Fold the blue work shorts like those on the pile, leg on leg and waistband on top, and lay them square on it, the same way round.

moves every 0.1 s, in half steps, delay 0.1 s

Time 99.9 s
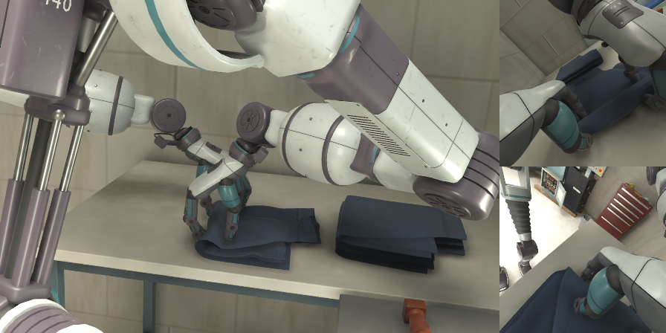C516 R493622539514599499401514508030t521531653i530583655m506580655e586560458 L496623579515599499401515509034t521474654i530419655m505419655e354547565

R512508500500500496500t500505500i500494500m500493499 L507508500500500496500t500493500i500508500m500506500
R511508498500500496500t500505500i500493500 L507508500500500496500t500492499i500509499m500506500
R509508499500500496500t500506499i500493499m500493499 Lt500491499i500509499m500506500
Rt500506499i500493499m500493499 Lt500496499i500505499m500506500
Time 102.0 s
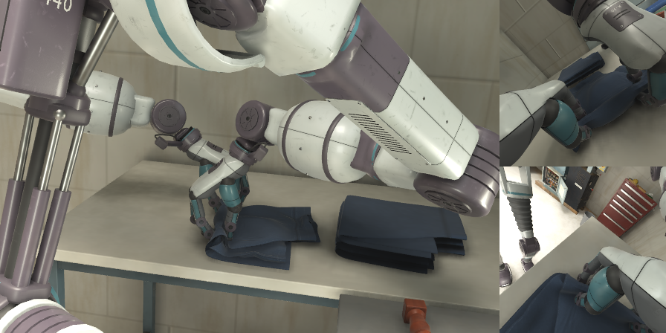C516 R495622539518598499402518508007t522539653i535565654m506568655e586559459 L498622578518598498402518509006t525461653i529434655m505435653e354547564

R505480497t504538485m500485493 L505482504i499529487m501511495
R505478497499500498500m500485493 L504478502
R507476496 L506476501499500498500
R507476496498500497500i494480491m502485493 L507476503t501462485m501511495
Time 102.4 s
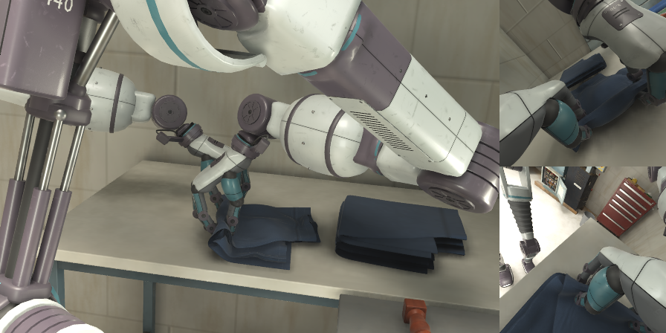C516 R496618539518598498402518509006t522540653i535565654m505567655e587557459 L499619578518598498402518508006t525461653i530434656m505435654e354547565

R508474497 L509474504501500497500t501461485
R510470496499500498500t504538484i495479490 L511470503m501512494
R512468497499500498500t505539484i497477489 L513468502501500497500i498529486
R514466496498500497500 L514466500t501460484m502512494
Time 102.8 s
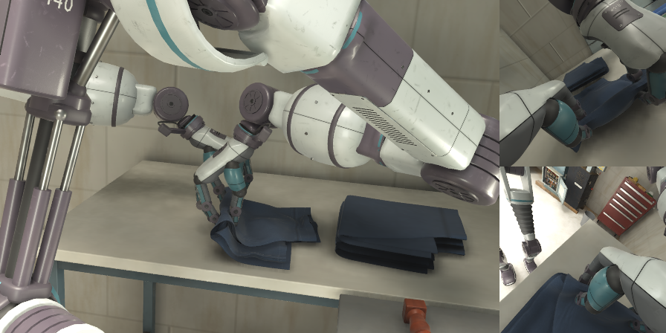C516 R498613539520598498402520509006t521540653i530566654m506567655e589555460 L500613578520598498402520508005t525461654i530434656m505436654e354546565

R515466498 L515464502499500498500
R518464498499500498500m501484493 L515462502501500497500
R518464498501500497500 L518462503501500497500
R518464496i496478490 L519462500501500497500m501513493
